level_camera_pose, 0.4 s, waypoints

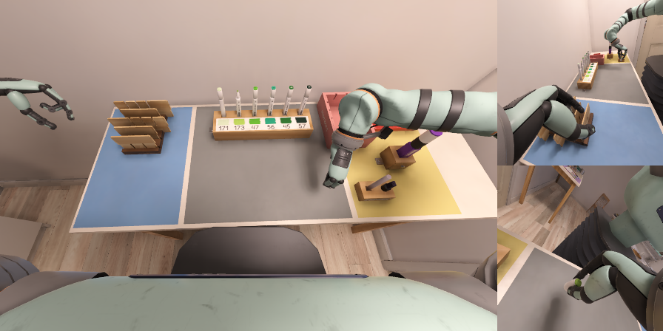R 214 472 183, 0 100 0, -35 0 -94, 3, tips 13 27 104, 14 49 106, 5 37 56. L -437 347 285, 36 82 -44, -76 -1 -64, 15, tips 13 -20 104, 13 -59 105, 6 -36 62. Base. Head 0 57. Camera 553, 0 90 44, 100 0 0
R554618296500600500465500406003t500500500i500500500m500500500 L391587321536582456424499436015t500500500i500500500m500500500 B500500500 E500500

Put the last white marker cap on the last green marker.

R538608308499600495441495419000t501511496i501489496m500501497 L391587321536582456424499436016
